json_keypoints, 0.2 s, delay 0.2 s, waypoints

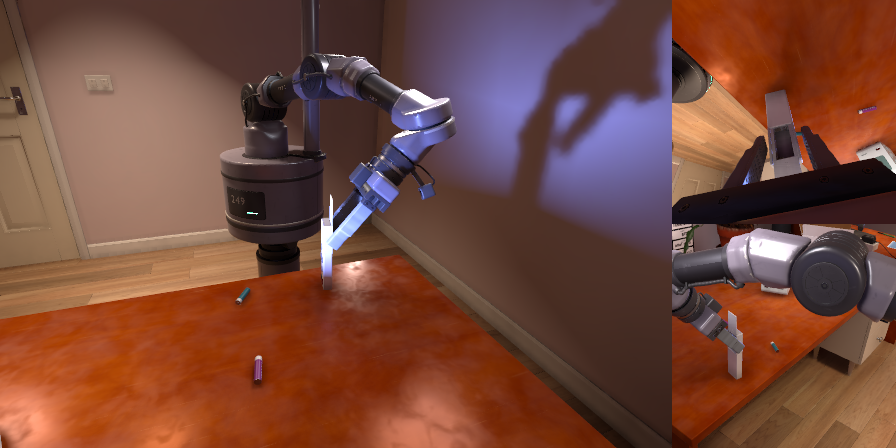R 426 434 861, 35 -53 -78, 84 54 1, 52. Camera 963 692 1126, -84 -39 -38, -43 90 1
{"arm": {"points": [384.5, 497.5, 953.8, 395.9, 414.9, 860.4, 456.0, 453.8, 860.8]}}

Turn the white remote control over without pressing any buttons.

{"arm": {"points": [384.4, 496.5, 950.4, 395.8, 412.6, 858.2, 456.1, 451.3, 858.3]}}
